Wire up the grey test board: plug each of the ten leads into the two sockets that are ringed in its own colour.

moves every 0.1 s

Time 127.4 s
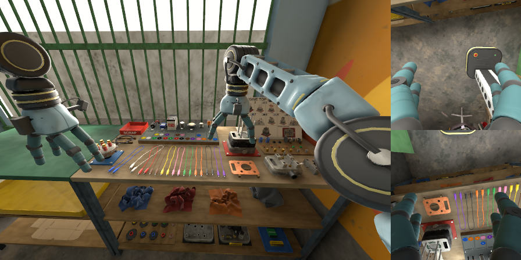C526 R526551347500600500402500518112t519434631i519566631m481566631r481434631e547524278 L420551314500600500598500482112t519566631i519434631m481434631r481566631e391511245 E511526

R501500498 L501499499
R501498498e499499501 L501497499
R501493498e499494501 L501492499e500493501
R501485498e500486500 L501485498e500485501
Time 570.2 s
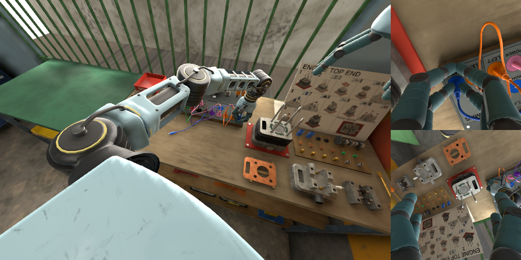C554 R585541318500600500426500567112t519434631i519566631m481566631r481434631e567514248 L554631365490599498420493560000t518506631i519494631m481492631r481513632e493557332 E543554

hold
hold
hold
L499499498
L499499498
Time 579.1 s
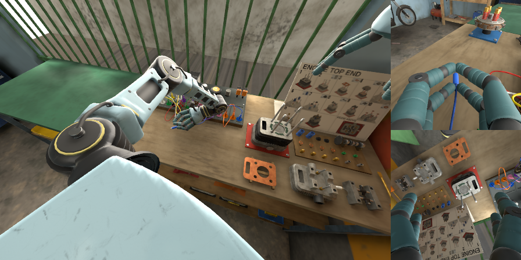C554 R585541318500600500426500567112t519434631i519566631m481566631r481434631e567513248 L476626354412541475472499596000t518506631i519493631m481492631r481509631e471555341 E543554

L536467522511480471500
L537472522513478472500
L538475521515478472500
L538477521517478473500e485480501
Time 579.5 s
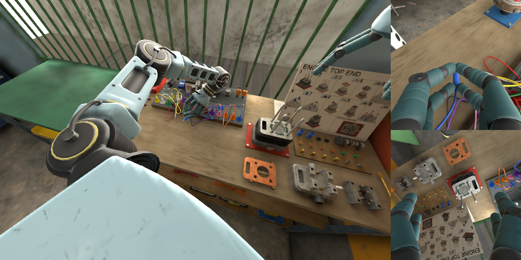C554 R585541318500600500426500567112t519434631i519566631m481566631r481434631e567513248 L489617362438570464450499586000t518506631i519493631m481492631r481509631e464547342 E543554

L539480520519479474500
L539484519520479475500
L541487518522479476500
L541491519523478478500
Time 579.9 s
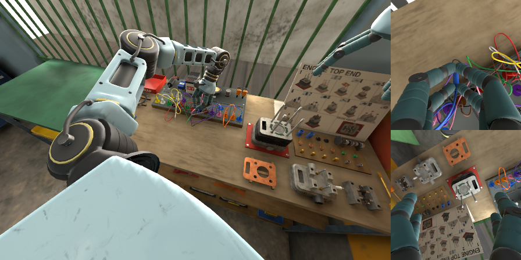C554 R585542318500600500426500567112t519434631i519566631m481566631r481434631e567513248 L503612369470591472430499571000t518506631i519493631m481492631r481509631e458541342 E543554

L542493519525478479500
L543496519526478481500
L544498519527479482500
L545501519528479484500
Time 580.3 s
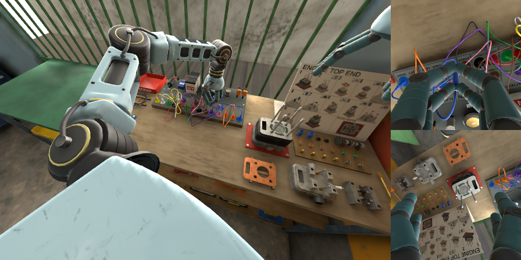C554 R585542318500600500426500567112t519434631i519566631m481566631r481434631e568513248 L516610376494599492415499553000t518506631i519493631m481492631r481509631e454539342 E543554

L543502518527481486500
L537503515525483489500
L527503510519488492500e516495499
L516502505511493496500
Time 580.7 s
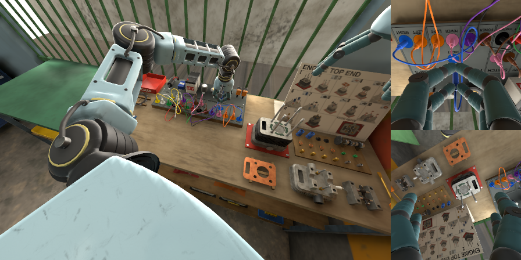C554 R585542318500600500426500567112t519434631i519566631m481566631r481434631e567513248 L531611384507597525405499531000t518506631i519493631m481492631r481509631e458537342 E543554

hold
hold
hold
hold
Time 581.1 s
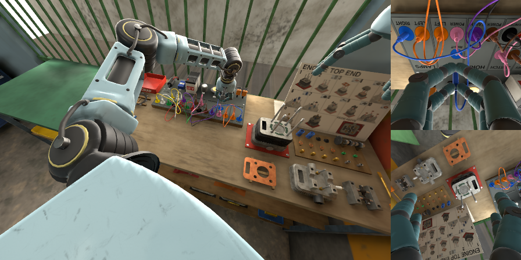C554 R585542318500600500426500567112t519434631i519566631m481566631r481434631e567513248 L533611384508596528404500529000t518506631i519493631m481492631r481509631e460536341 E543554

L498520496
L497539494501500501500
L497545496501500502500e508526503
L499535499501500502500
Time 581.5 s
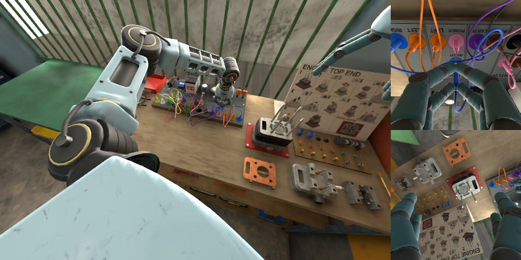C554 R585541318500600500426500567112t519434631i519566631m481566631r481434631e567513248 L532621384507595529404498529000t518506631i519493631m481492631r481509631e461540342 E543554

L500523500501500502500
L500516500501500502500
L500510498498500503500
L500507497494500503500
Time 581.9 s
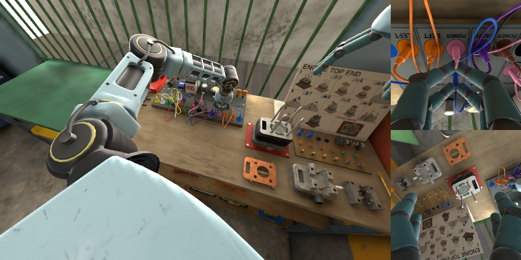C554 R585541318500600500426500567112t519434631i519566631m481566631r481434631e567514248 L532627384505595529404496529000t518506631i519493631m481492631r481509631e463544342 E543554

L498505498488500504500
L497503501484499505500
L497500503481499506500
L500498502482499506500
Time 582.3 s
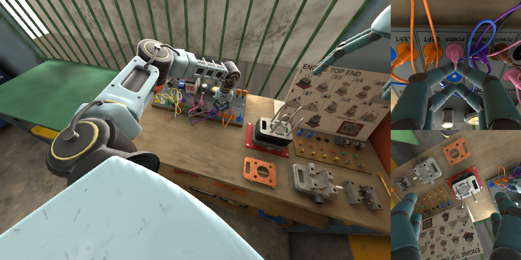C554 R585541318500600500426500567112t519434631i519566631m481566631r481434631e567514248 L532628384500599517404496529000t518506631i519493631m481494630r481507630e468547342 E543554

L502498500487500504500
hold
Lt500497499i500505498m500504499r500497499
L499498498
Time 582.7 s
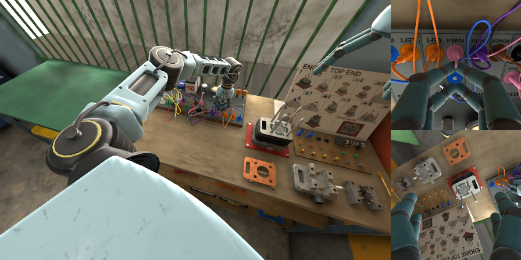C554 R585541318500600500426500567112t519434631i519566631m481566631r481434631e567513248 L532628385496600502404496529000t518506631i519493631m481494630r481507630e474550340 E543554

hold
Lm500504498
Lt500498499i500504498m500503498r500497499
L499498498t500503499i500499499m500498499r500502499
L499497498t500508500i500494500m500493500r500506500
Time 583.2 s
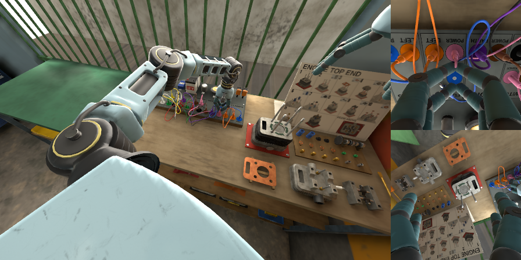C554 R585541318500600500426500567112t519434631i519566631m481566631r481434631e567513248 L532628385496600502404496529000t518506631i519493631m481494631r481507631e474550340 E543554

Lt500509501i500492501m500491501r500507501
L500491499502500498500t500506501i500493501m500493501r500506501
L501480499506500494500t500503500i500494500
L501476499508500493500t500502500
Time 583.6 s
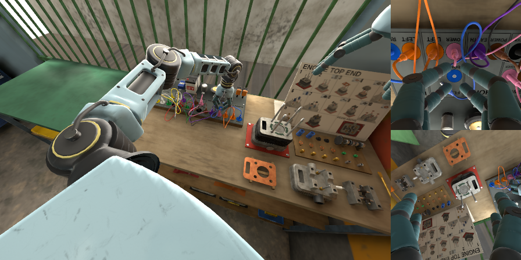C554 R585541318500600500426500567112t519434631i519566631m481566631r481434631e567513248 L532625385498600505404497529013t518515631i519485631m481486631r481514631e471548341 E543554

L500481499t500501500i500499500
Li500501500
L500497499501500499500
hold
